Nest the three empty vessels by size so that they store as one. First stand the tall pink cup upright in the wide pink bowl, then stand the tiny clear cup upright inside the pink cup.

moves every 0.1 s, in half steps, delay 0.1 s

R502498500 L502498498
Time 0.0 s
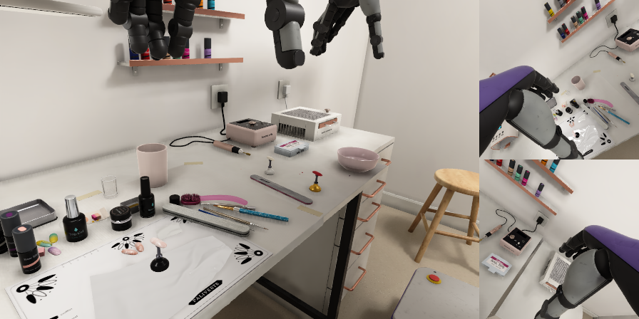C522 R584506500500600500426500568168t526482716i537682718m507683719r478684713l451681680e690439568 L494504350500600500574500433168t526518716i537318718m507317719r478316713l451319680e573516263

R502498498 L502498498i499500500m500503500
Li496500500m500534497r500518502l500504502
Li493500499m501576474r501572489l503539511
Li492500499m503591433r503601448l510592492
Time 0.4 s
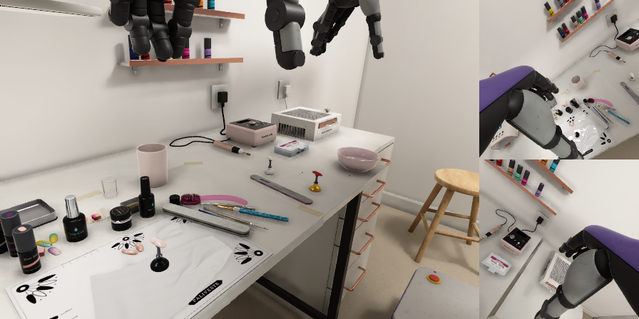C522 R584506500500600500426500568168t526482716i537682718m507683719r478684713l451681680e690439568 L494504350500600500574500433152t526519716i532318718m507362712r478350713l452334686e573516263

Li494499499m503562428r504581408l513602442
Lm503523452r504534429l508560422
Li499500500m501505482l502513443
Lm500501490l500499480
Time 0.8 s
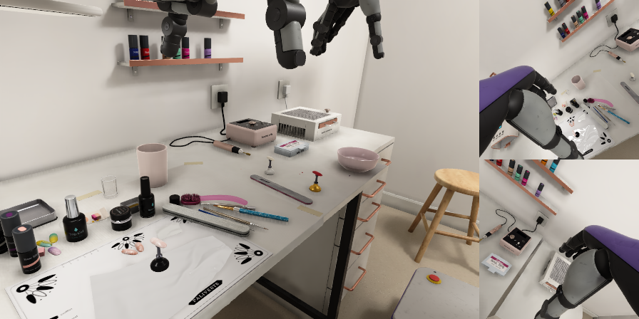C522 R584506500500600500426500568168t526482716i537682718m507683719r478684713l451681680e690439568 L494504350500600500574500433122t526519716i526317717m511424637r482431623l463434613e573516263

Lm500500493r500500496l501500496
L504500502t500496501i500511502r500499493l501499495
L508508520t500488501i500519502
L513518540t500488501i500516501
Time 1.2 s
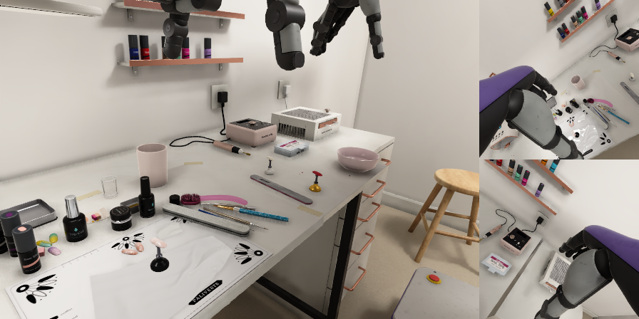C522 R584506500500600500426500568168t526482716i537682718m507683719r478684713l451681680e690439568 L495505352500600500574500433109t527513717i526330719m511424631r483430617l463432605e573516263

L515530562500498500500t500487500i500512500
L516540578t500488500i500512500
L510548588502498502500t500487500i500513500
L502550590504498504500t500487500i500512500
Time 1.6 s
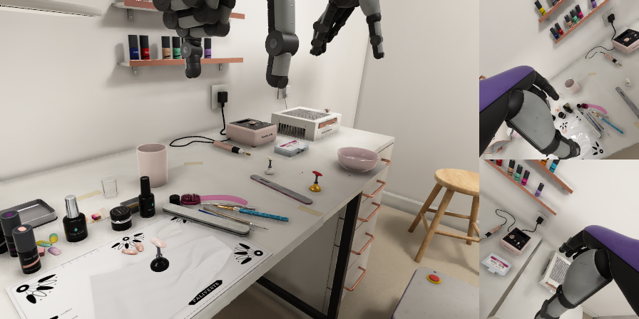C522 R584506500500600500426500568168t526482716i537682718m507683719r478684713l451681680e690439568 L497514368502600498575497434083t527495718i527348719m511424630r483430616l463432604e570513264

L490552588506496504500t500488500i500512500
L478552587508496504500t500489500i500512500
L466552581508496504500t500489500i500505500
L456548575510494506500t500489500i500505500e467518553
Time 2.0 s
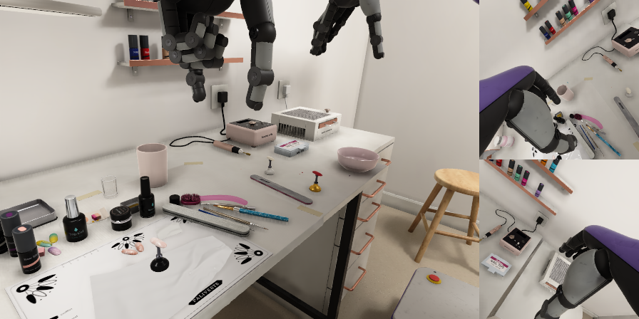C522 R584506500500600500426500568168t526482716i537682718m507683719r478684713l451681680e690439568 L492526387503600495577495437061t527480718i527362719m511424630r483430616l463432604e562505268

L442546569512490506500t500501500i500502500e472542565
L431548564512490506500t500497500i500508500m500500497r500499497l500499498e474554577
L421546556510490508500t500496500i500501500m500500499r500500499l500499500
L417542550510490508500l500500501
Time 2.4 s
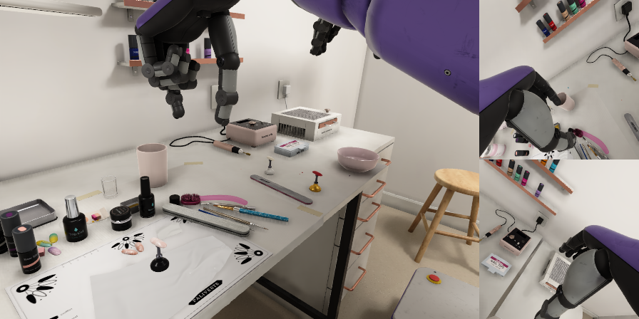C522 R584506500500600500426500568168t526482716i537682718m507683719r478684713l451681680e690439568 L477537401504600496582495443053t527474718i527367719m511424629r483430615l463431603e554510283

L419534540508490508500r500500501
L425530530506492510500m500500501
L440522521506494510500
L458514515
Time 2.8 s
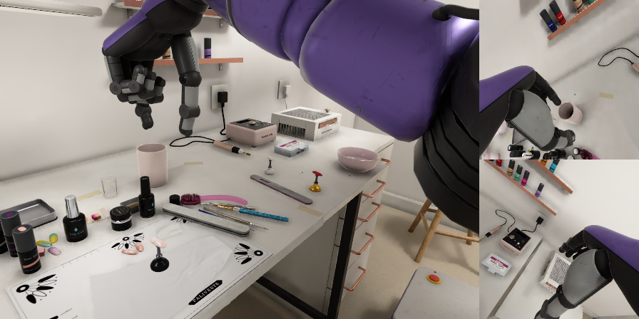C522 R584506500500600500426500568168t526482716i537682718m507683719r478684713l451681680e690439568 L461545409504600498585495447052t527472718i527365719m511424630r483430616l462432605e549515296

L478506507506496510500
L494500500
hold
hold
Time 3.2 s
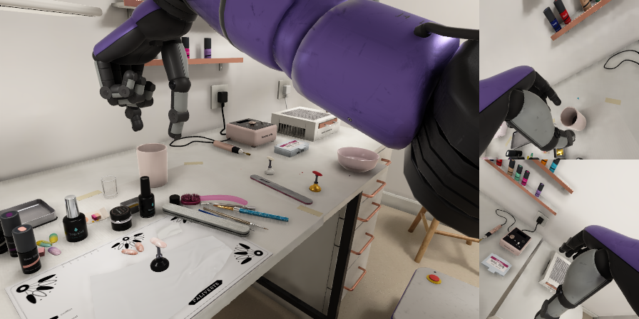C522 R584506500500600500426500568168t526482716i537682718m507683719r478684713l451681680e690439568 L458546410501600500585499448052t527472718i527365719m511424630r483430616l462432605e550516296

L502498498500500502500
hold
L498506500
L488520506
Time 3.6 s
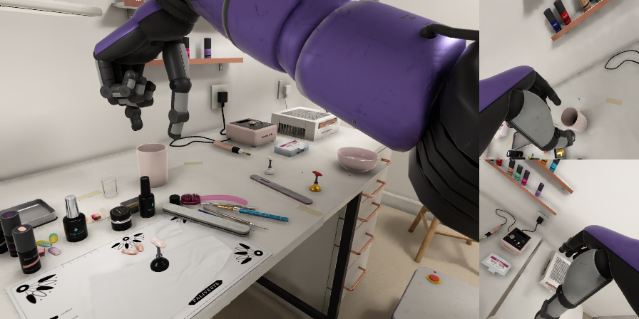C522 R584506500500600500426500568168t526482716i537682718m507683719r478684713l451681680e690439568 L457546410500600500585500448052t527472718i527365719m511424630r483430616l462432605e550516296

L484534510
L486542508
L494542504
L500538500
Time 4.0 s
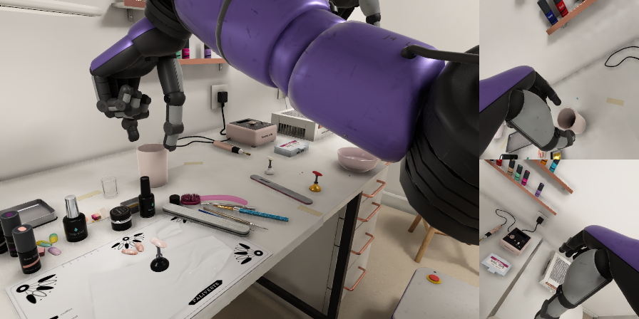C522 R584506500500600500426500568168t526482716i537682718m507683719r478684713l451681680e690439568 L454555412501600500585499448052t527472718i527365719m511424630r483430616l462432605e551519299

L502536498
L502534498
L502524498
L502510496
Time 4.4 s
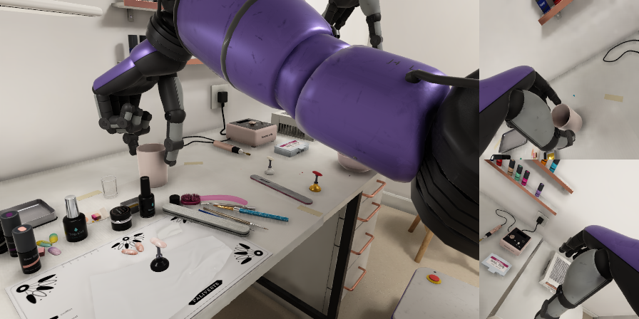C522 R584506500500600500426500568168t526482716i537682718m507683719r478684713l451681680e690439568 L454562413500600500585500448052t527472718i527365719m511424630r483430616l462432605e553522298

hold
L502496498
hold
hold
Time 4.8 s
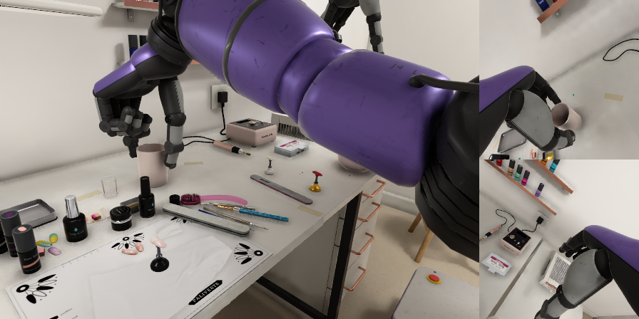C522 R584506500500600500426500568168t526482716i537682718m507683719r478684713l451681680e690439568 L454563412500600500585500448052t527472718i527365719m511424630r483430616l462432605e553522298

hold
L502496496
hold
L502496496
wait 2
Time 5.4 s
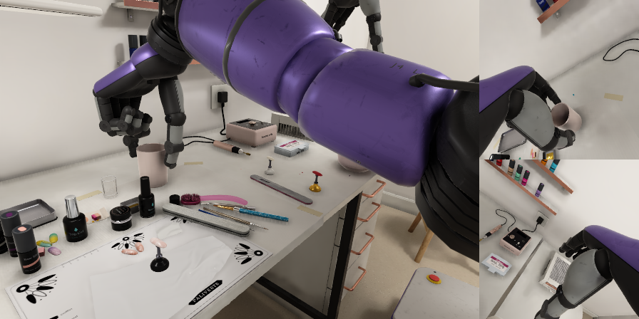C522 R584506500500600500426500568168t526482716i537682718m507683719r478684713l451681680e690439568 L454562412500600500585500448052t527472718i527365719m511424630r483430616l462432605e553522298

Lt500497500i500503500
Lt500488500i500512500
hold
Lt500489500i500512500
Lt500501500i500501500
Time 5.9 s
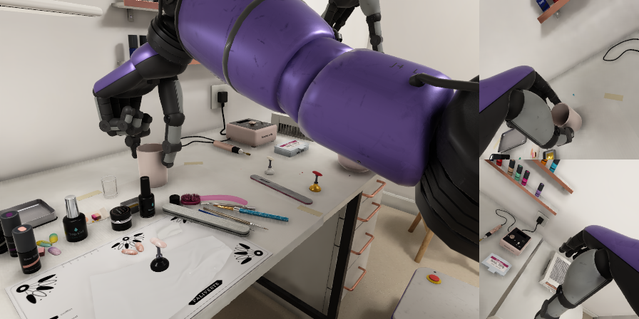C522 R584506500500600500426500568168t526482716i537682718m507683719r478684713l451681680e690439568 L454562412500600500585500448037t527462718i527375720m511424630r483430616l462432605e553522298

Lt500496499i500506499m500500498r500500498l501500498
Lt500489497i501512497m500501494r500500495l501499495
Lt500485497i501516497r500500495
L502496498m500500494r500500495l501499496
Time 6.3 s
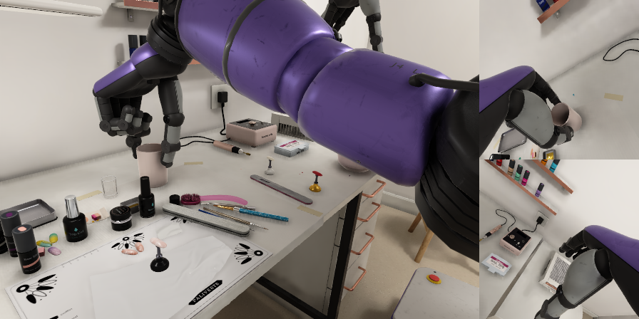C522 R584506500500600500426500568168t526482716i537682718m507683719r478684713l451681680e690439568 L454562412500600500585500448035t527462717i527377719m511424626r483430612l463431601e553522298

L502476498t501482497i502517497m500500494r500499495l501499496
L504452498m500500494r500499495l501499496
L508426500m500500495r500499495l501499496
L518416504i502518496m500500495r499499495l500499496
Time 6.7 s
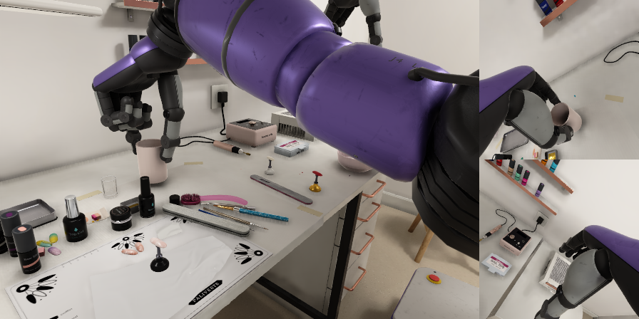C522 R584506500500600500426500568168t526482716i537682718m507683719r478684713l451681680e690439568 L454556412500600500586501448034t527461717i527377720m511424618r483429606l463429596e551520298

L534428507498506500500m500500495r499499495l500499496
L552452513498516498500m500499496r499499496l500499496
L570478518500526498500m500498497r500498497l500499497
L583492522500532498500
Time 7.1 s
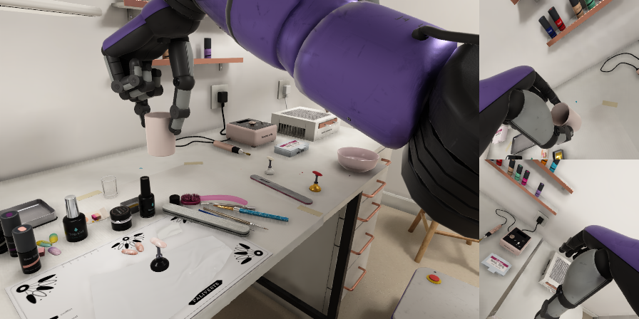C522 R584506500500600500426500568168t526482716i537682718m507683719r478684713l451681680e690439568 L463543415499600500581501442035t527461717i526377719m511424612r483428600l462428590e550516296

L597500526500536496500m500498498r499497499
L605502528500538496500
L609502527500538496500
L609502527500536494500
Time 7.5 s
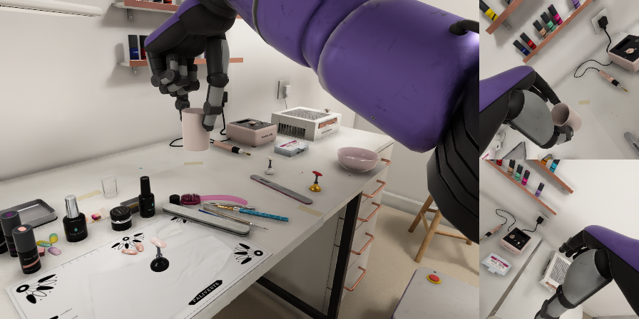C522 R584506500500600500426500568168t526482716i537682718m507683719r478684713l451681680e690439568 L484543421497600499562501422036t527461717i526377719m511421610r482426599l461427589e553517291

L609502529500536494500r500499499
L609502531500536494500
L609504529500536494500
L609504529500538494500
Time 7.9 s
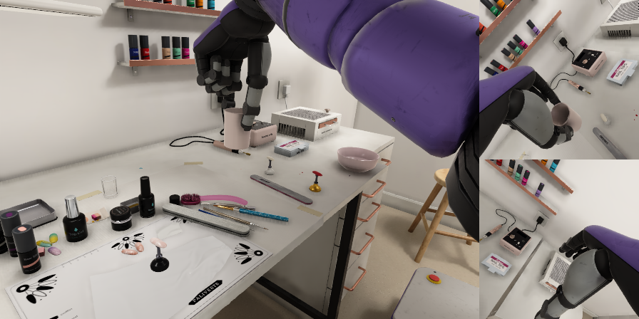C522 R584506500500600500426500568168t526482716i537682718m507683719r478684713l451681680e690439568 L508543428497600499539500408036t527461717i526377719m511421610r482425598l461427589e554518290

L609502529502538494500
L609500531502536494500
L611502529500536494500
L611502529500538494500e493534558
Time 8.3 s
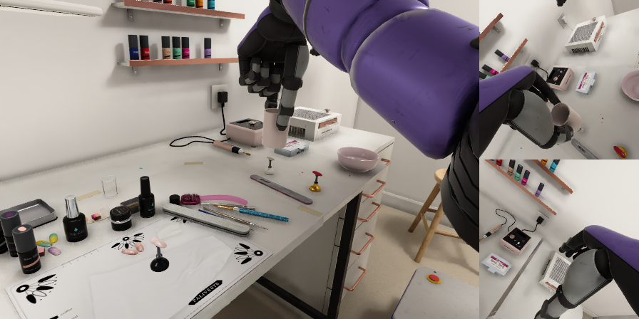C522 R584506500500600500426500568168t526482716i537682718m507683719r478684713l451681680e690439568 L531544435497600499512500401036t527461717i526377719m511421610r482425598l461427589e554520294

L611500531502538494500
L611500531502536494500
L609500531500536496500
L609500531500536496500
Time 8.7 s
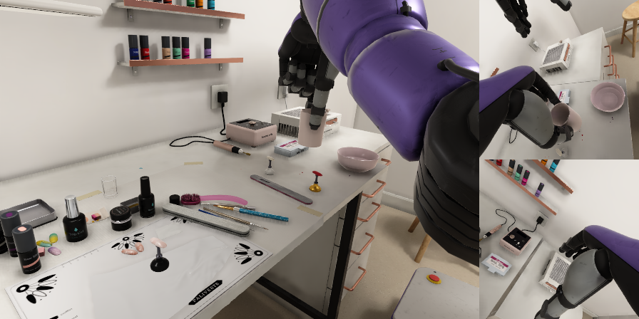C522 R584506500500600500426500568168t526482716i537682718m507683719r478684713l451681680e690439568 L555545441498600499484499401036t527461717i526377719m511421610r482425598l461427589e552525304

L603500530502534494500
L595500526502532494500
L572498520502524496500e503530562
L552498515502516496500e505524550
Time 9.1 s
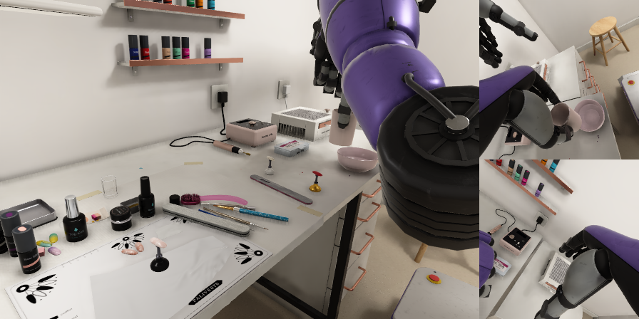C522 R584506500500600500426500568168t526482716i537682718m507683719r478684713l451681680e690439568 L575546447498600499460498408036t527461717i526377719m511421610r482425598l461427589e551530317

L530498509502510494500
L512498502
hold
hold
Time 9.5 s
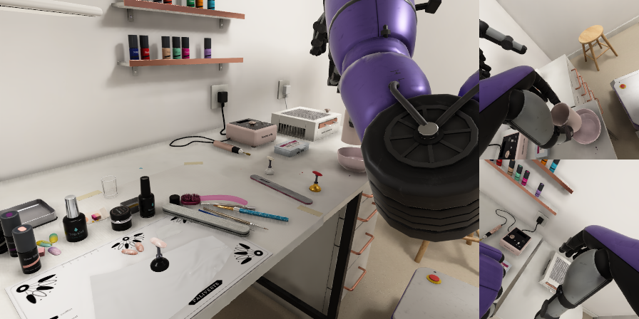C522 R584506500500600500426500568168t526482716i537682718m507683719r478684713l451681680e690439568 L581546449499600499455499411036t527461717i526377719m511421610r482425598l461427589e552531319

L512512488
L519526478502500498500
L519540476
L512546484t500483497
